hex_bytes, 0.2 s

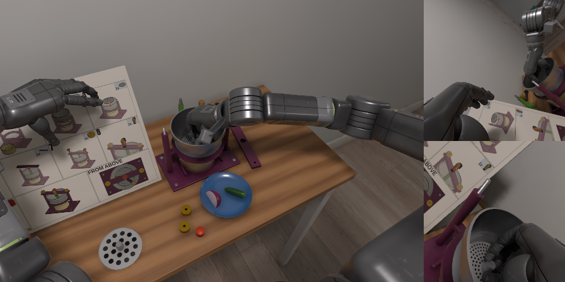R -20 573 515, -6 100 8, -75 -10 65, 9, tips 16 34 125, 25 61 126, 6 55 126, -10 43 56, -22 41 51. L -266 407 413, 18 87 46, -68 45 -58, 96, tips 15 12 123, 21 -106 124, 4 -106 125, -13 -107 122, -28 -104 102. Base. Camera 666, 2 75 67, 100 -2 0

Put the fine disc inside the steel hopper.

8048107D7800800800E0B7FA7EB804802812803800820804800800800800800800800800800800800800000800800800800800800800800800800800800800800800800800800
